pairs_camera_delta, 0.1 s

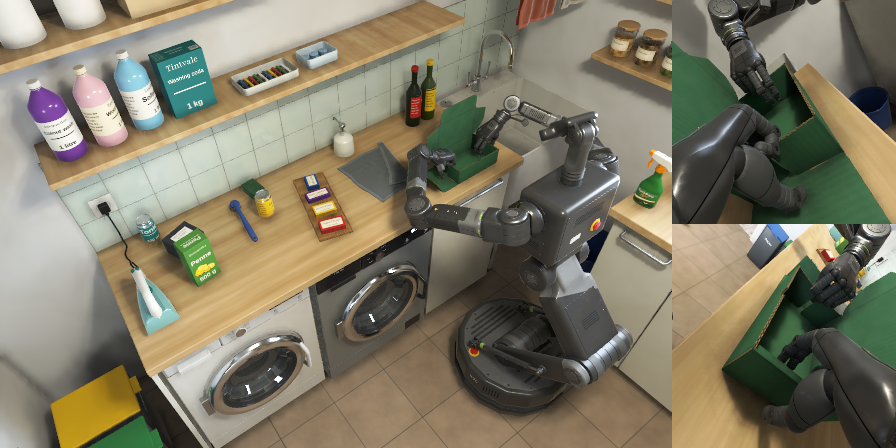R 654 -328 2150, -4 65 76, -82 41 -40, 54, tips 15 11 125, 24 81 126, 6 81 125, -10 42 59, -22 40 56. L 484 -229 2079, 36 53 77, -76 64 -9, 21, tips 15 -6 124, 21 -43 63, 5 -40 64, -9 -37 60, -22 -38 55. Base. Camera 1401, -8 -69 -72

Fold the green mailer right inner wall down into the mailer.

R: position x=+0 y=+11 z=+9 rotation rx=-4.0 ry=-2.2 rz=+1.7 grip=+7 thumb thumb_x=+0 thumb_y=-4 thumb_z=+0 index index_x=+0 index_y=+4 index_z=+0 middle middle_x=+0 middle_y=+4 middle_z=+0 ring ring_x=-1 ring_y=+1 ring_z=+16 little little_x=+1 little_y=-2 little_z=+3 | L: position x=+1 y=+3 z=+2 rotation rx=-0.2 ry=+0.0 rz=+0.2 grip=-1 thumb thumb_x=+0 thumb_y=+0 thumb_z=+0 index index_x=+0 index_y=+1 index_z=+1 middle middle_x=+0 middle_y=+1 middle_z=+1 ring ring_x=+0 ring_y=+0 ring_z=-1 little little_x=+0 little_y=+0 little_z=+0 | base forward=+0 left=+0 turn_left=+0.0
